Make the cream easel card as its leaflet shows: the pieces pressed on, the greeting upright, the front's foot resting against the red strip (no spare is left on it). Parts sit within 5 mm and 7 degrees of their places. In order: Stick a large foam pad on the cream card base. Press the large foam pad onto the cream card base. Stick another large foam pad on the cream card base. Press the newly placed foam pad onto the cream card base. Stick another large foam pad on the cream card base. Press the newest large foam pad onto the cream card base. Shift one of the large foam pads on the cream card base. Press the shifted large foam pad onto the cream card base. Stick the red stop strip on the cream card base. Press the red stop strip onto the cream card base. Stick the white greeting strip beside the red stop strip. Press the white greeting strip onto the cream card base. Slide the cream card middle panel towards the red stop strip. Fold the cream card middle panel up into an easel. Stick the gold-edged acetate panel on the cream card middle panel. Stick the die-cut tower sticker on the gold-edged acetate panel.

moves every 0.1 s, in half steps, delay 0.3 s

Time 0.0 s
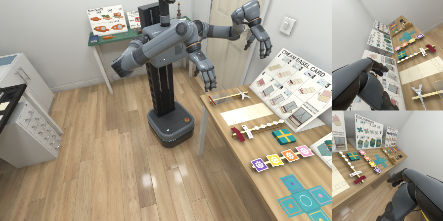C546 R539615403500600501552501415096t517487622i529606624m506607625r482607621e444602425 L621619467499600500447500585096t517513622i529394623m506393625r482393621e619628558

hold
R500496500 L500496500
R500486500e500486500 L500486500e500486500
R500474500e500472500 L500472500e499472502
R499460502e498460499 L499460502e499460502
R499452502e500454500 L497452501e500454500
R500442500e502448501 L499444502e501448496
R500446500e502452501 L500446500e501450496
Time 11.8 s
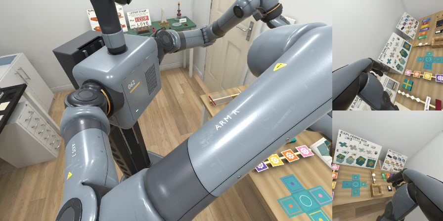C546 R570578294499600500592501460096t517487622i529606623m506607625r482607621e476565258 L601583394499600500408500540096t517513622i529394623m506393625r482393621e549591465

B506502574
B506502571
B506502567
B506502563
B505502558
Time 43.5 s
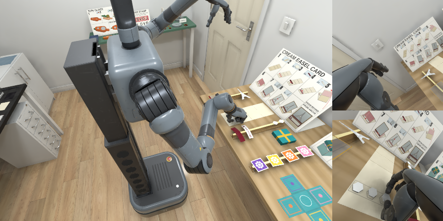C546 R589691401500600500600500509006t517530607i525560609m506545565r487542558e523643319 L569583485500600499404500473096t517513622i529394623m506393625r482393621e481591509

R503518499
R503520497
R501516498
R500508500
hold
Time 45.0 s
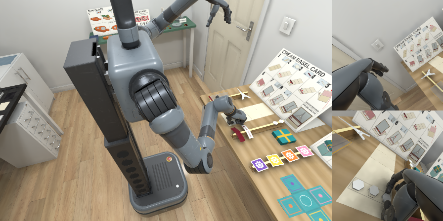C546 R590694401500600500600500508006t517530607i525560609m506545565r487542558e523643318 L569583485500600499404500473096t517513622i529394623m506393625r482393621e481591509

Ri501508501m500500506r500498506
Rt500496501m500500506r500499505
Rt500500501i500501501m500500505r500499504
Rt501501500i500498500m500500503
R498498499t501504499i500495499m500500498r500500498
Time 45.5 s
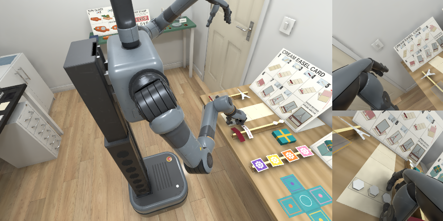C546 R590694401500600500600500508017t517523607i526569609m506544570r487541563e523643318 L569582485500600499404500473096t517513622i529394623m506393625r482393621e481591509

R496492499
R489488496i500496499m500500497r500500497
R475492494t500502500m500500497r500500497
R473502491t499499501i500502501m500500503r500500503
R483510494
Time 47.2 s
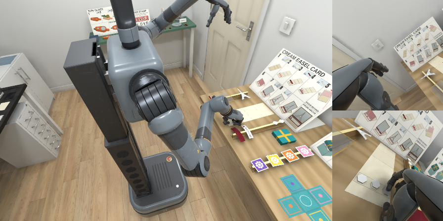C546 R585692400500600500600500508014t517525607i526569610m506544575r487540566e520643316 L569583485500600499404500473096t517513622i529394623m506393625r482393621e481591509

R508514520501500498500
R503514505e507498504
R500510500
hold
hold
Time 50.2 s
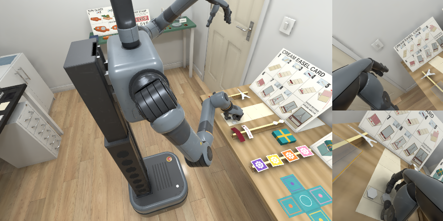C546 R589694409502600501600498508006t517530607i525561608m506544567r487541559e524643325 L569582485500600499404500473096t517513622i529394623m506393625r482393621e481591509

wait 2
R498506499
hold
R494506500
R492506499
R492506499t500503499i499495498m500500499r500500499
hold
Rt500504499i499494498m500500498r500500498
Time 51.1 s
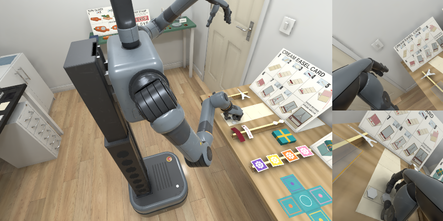C546 R588694409502600501600498508006t517530607i525561609m506544569r487541562e524643325 L569583485500600499404500473096t517513622i529394623m506393625r482393621e481591509

Rt501505499i500493497m500500498r500501498
Rt501506499i499492497m500500498r500501498
R498506499t501507498i499492496m500500498r500501498
Lt517491502i501493497m500497500
Rt501509498i499491496m500501498r500500498 Lt548462497i502482491m500484497r499493497
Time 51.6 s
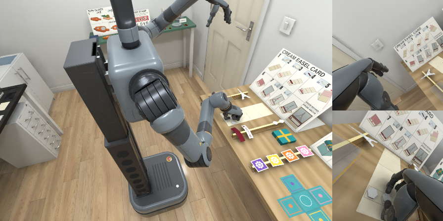C546 R588694409502600501600498508006t517530607i525560609m506544567r487542559e524643325 L569582485500600499404500473096t517513622i529394623m506393625r482393621e481591509

Lt560431480i503470480m500468489r498480491
Lt541411460i503471477m500467485r497474486
Lt499416454i502481483m500471481r497473481
Lt479445468i501493493r498485489
Lt478474486i500496495m500491491r499490491
Lr499494495
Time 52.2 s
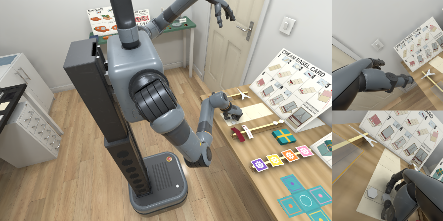C546 R588694409502600501600498508005t517531607i525560609m506545564r487542557e524643325 L569582485500600499404500473070t580453606i532367607m506364616r480375613e481591509

Lt495497499m500498498
L505508497501504503500i500499499
L515528492503514505500r500500499
L526554486503528509500r500499498e503512497
L535584476506542515500r500500499e506514496
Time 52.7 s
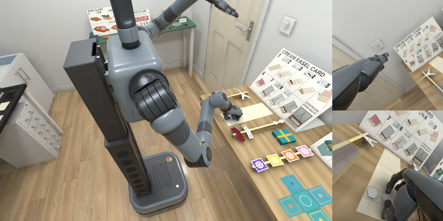C546 R588694409502600501600498508005t517531607i525560609m506545564r487542557e524644325 L569582485500600499404500473029t560398574i533358596m506347602r478356598e481591509

L542610470508552515500e511516493
L544634462508562515500e511524491
L538654456508570515500e512528489
L530666453506572513500e513528487
L518672453504572508500e508528488
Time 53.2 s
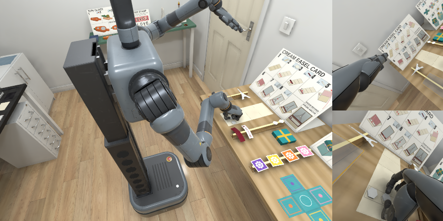C546 R588694409502600501600498508005t517531607i525560609m506545564r487542557e524643325 L576600480490599506401490503028t558397574i533357596m506347601r478356596e483594508

L507670454501568503500e506530487
L497658459502562501500e506528487
L489640465501554498500e506522489
L484618472501544498500e503518492
L486590478499534497500e502514494
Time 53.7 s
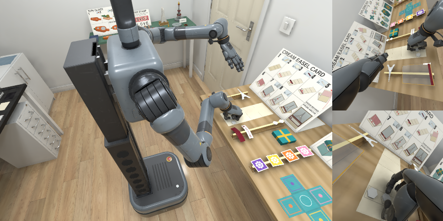C546 R588694409502600501600498508005t517531607i525560609m506545564r487542557e524643325 L582643468488597519424479561028t558397574i533357596m506347601r478356597e487601505

L490556486499522497500e499510496
L496524494e499504497
hold
hold
L501502498
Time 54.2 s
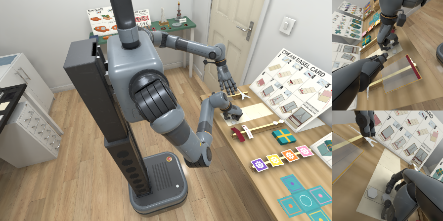C546 R588694409502600501600498508005t517531607i525560609m506545564r487542557e524644325 L579671461497597522451479585028t558397574i533357596m506347601r478356597e488606502

L503508491
L507516479
L512526464
L514534452
L514540446
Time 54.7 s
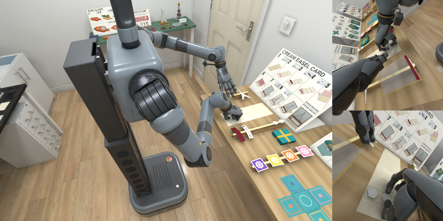C546 R588694409502600501600498508005t517531607i525560609m506545564r487542557e524643325 L579673460497597522452479585028t558397574i533357596m506347601r478356597e489606502

L513542449
L509544461
L507544473
L506540483
L504534489
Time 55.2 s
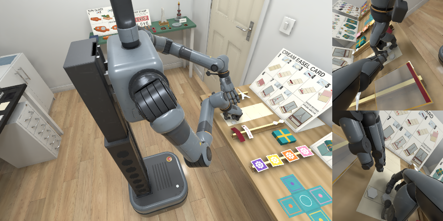C546 R588694409502600501600498508005t517531607i525560609m506545564r487542557e524643325 L582683447497597522452479585028t558397574i533357596m506347601r478356597e495613495

L502526494
L501518498
L500510500
hold
R500504500t501507497i499490494m500500499r500501499
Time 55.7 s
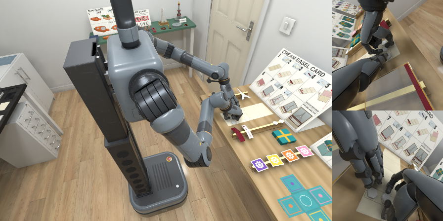C546 R588694409502600501600498508005t517531607i525560609m506545564r487542557e524643325 L583691443497597522452479585029t558397574i533357596m506346601r478356597e497618491

R498500499
R498496499
R500492500 Lm500502502
R502488501
R502488501 Lm500503503
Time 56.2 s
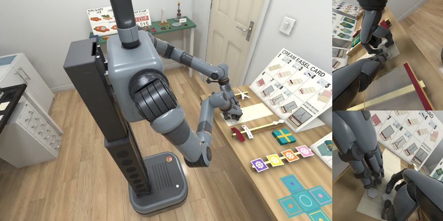C546 R587694409502600501600498508005t517531607i525559609m506545564r486543556e524643325 L583692443498598521452481585029t558397574i533357596m506346600r478356597e496618491

R500488500
R500488500 Lm500503504
hold
Lm500504504
Rt502509496i500492496 Lm500504504
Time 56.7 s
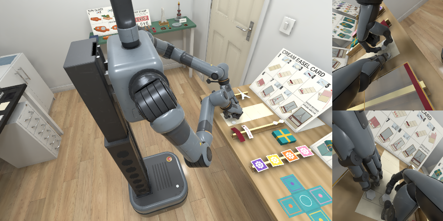C546 R587691409502600501600498508005t517530608i525559608m506545563r486543556e524643325 L583692443498598521452481585029t558397574i533357596m506346600r478356597e496618491

hold
R500502500 Lm500504504
R500510500499500502500 Lm500504505
R499520502
R501520503499500502500 Lm500505505
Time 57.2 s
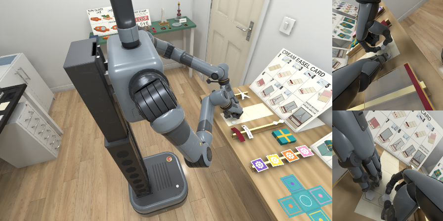C546 R587691409502600501600498508005t517530608i525559608m506545563r486543556e524643325 L583692443498598521452481585028t558397574i533357596m506347600r478356597e497618491

R500516500499500502500 Lm500504505
R500508500
Lm500504505
hold
hold
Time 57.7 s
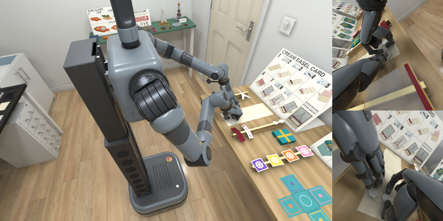C546 R587694409501600500600499508005t517530607i525559609m506545563r486543556e524643326 L583692443498598521452481585028t558397574i533357596m506347601r478356597e497618491

Rt501504499i500496498
Rt500500501i500499500
Rt500499500i500501500
Rt500498500i500502500
Rt500497500i500503500
Rt500496501i500504500
Rt500493501i501509501m500499504r500498504
Rt501493501i501510501m500500506r500497506
Rt501493501i501509500m500500506r500498508
Rt501495501m500500506
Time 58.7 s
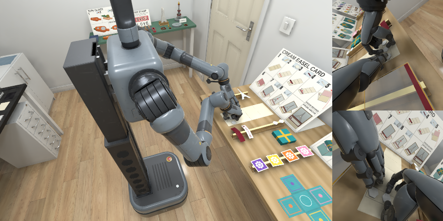C546 R587694409500600500600500508008t517528607i525561608m506545563r486543556e523643326 L583692443498598521452481586028t558397574i533357596m506347601r478356597e496618491

Rt500499501i500501501m500499506r500500505
Rt500502500i500497500
R498500499t500506499i499493498m500500499r500500499
R496492499t500509498i499490497m500500497r500500497
R489488496t500509498 Lm500505504
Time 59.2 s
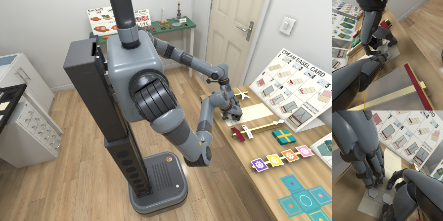C546 R587694409500600500600500508019t518522607i526571608m506544572r487540565e523643326 L583692443498598521452481585028t558397574i533357596m506347601r478356597e496618491

R475492492i500495499m500500497r500500497
R472504490t500495502i501506503m500500504r500500503
R483512494m500500504r500500504 Lm500506505
R494514498 Lm500505505
hold
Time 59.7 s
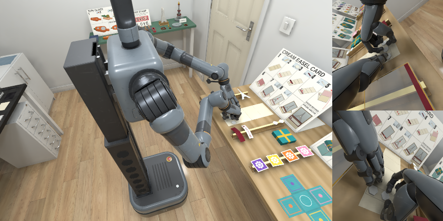C546 R584693408500600500600500508004t518532605i525561606m506544571r487540563e522644324 L583692443498598521452481586028t558397574i533357596m506347601r478356597e496618491

hold
Ri500503502 Lm500504504
Lm500504505
Ri501504503
hold
Rt500497500i501508503 L499496504m500505506
Ri501509503 L499482504
R502498494t500498500i501509503e508498494 L497462514m500504505
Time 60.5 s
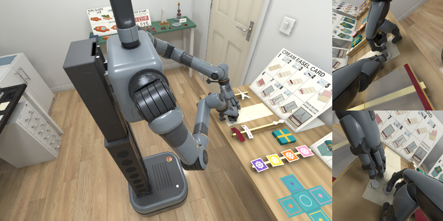C546 R582694408501600500600499508013t518525608i526566608m506544575r487540567e520645323 L583692443498598521452481585028t558397574i533357596m506348601r478356597e497618491

R504482487i501509503e509496486 L497442533502500501500m500498499
R508466471e504494476 L493434552m500496496
R508452450i500499499e497490459 L485434569500498500500m500496495
R509452429i500495498e494488443 L480450565500488500500m500497496
R512462415e489484433 L481472544500474500500m500497496
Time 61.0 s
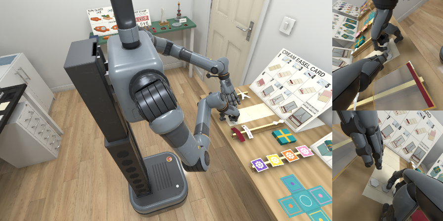C546 R582691406501600500600499508021t517522608i527575611m506544575r487540567e521644321 L583682448498597522452480585027t558397574i533357596m506350605r478356597e495615494

R515476412e483482431 L483488526499464502500
R515492418499502502500e481480439 L485494520501462503500
R510504434i500499500e483484450 L482498517501462503500
R506506451 L482498517500462500500
R505502472 L480496516500462500500
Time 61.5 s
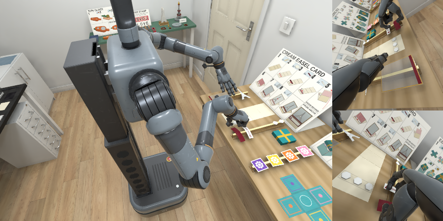C546 R585682388500600500600500508019t517522608i526571609m506544575r487540567e518641306 L578673460494598521438480576027t558397574i533357596m506349605r478356597e486608502

R502500488 L481496519500462500500
L482498517500462500500
L482496517500462500500
L482496517500462500500
L480498516500462500500
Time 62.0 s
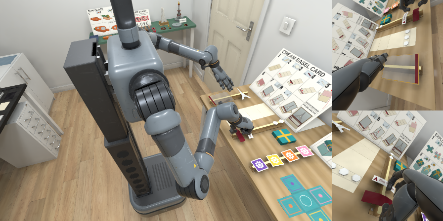C546 R587682376500600500600500507018t517522608i526570609m506544575r487540567e515638297 L572672465486597517414479546027t558397574i533357596m506350605r478356597e478608504

L482496515502464501500
L484496516502468501500
L487498513500474500500
L490498509500480500500
L494498506500488500500
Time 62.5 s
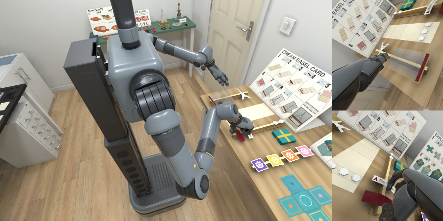C546 R587682377500600500600500507018t517522608i526570609m506544575r487540567e515638297 L567671470481597511403479513027t558397574i533357596m506350605r478356597e472609505

hold
hold
hold
R500510500501498498500
R500520500501494498500
R499526497501494498500
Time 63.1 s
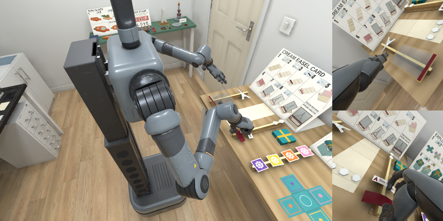C546 R587682377500600500600500507018t517522608i526570609m506544575r487540567e515638297 L565671471480598509402479501027t558397574i533357596m506350605r478356597e469610505

R499526497501494498500
R498520499501496498500
R500514500501496498500
hold
hold
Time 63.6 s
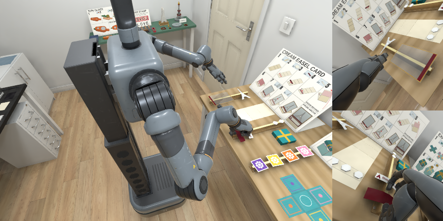C546 R587687376501600500599499512018t517522608i526570609m506544575r487540567e514638296 L565671471480598509402479501027t558397574i533357596m506350605r478356597e469610505

hold
Rt500504501i499495500
hold
hold
Ri499495500
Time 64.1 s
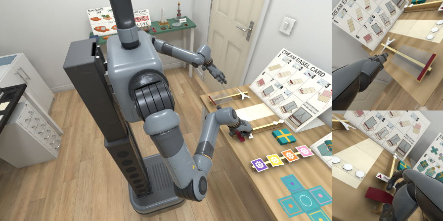C546 R587688377502600501599498513018t517522607i526570609m506544575r487540567e514638296 L565671471480598509402480501027t558397574i533357596m506350605r478356597e469610505

Ri500495500
Rt500503501i500501500
Rt500504501i500501500
Rt501500501i500499500
Rt501502500i500496499m500500499r500500499
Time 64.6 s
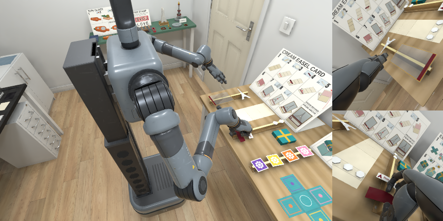C546 R587687377502600501599498514013t517525607i526564609m506544575r487540567e514638296 L565671471480598509402480501027t558397574i533357596m506350605r478356597e469610505

Ri500495499m500500497r500500497
hold
Rm500500497r500500497
Rm500500497r500500497
hold
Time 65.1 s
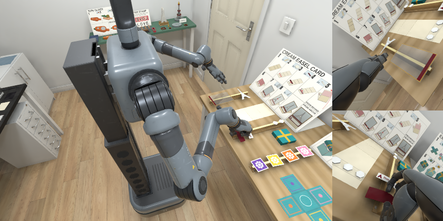C546 R587687377502600501599498514011t517526607i526565609m506544573r487540565e514638296 L565670471480598509402480501027t558397574i533357596m506350605r478356597e469610505

Rm500500497r500500497
R501508496
R501500496m500500497r500501497
R501492496
R501482503
R500470513500502500500t500502499i500495498m500501498r500501499
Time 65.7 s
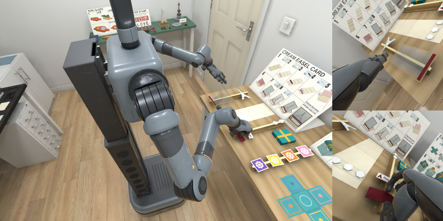C546 R587687377502600501599498514011t517527607i526565609m506544568r487540560e514638296 L565671471480598509402480501027t558397574i533357596m506350605r478356597e469610505

R502470532
R503482554499504502500
R505494573499504502500e535514565
R504500588499506502500e538514576
R505506590
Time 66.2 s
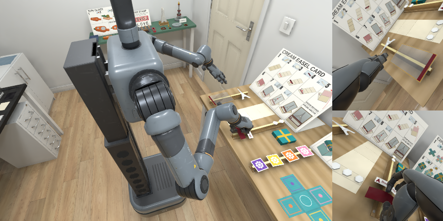C546 R587682379502600501599498512012t517526608i526564609m506545565r487542558e516638298 L565670471480598509402479501027t558397574i533357596m506350605r478356597e469610505

R504518588499504502500
R503524573
R502524551
R501518528
R499508510
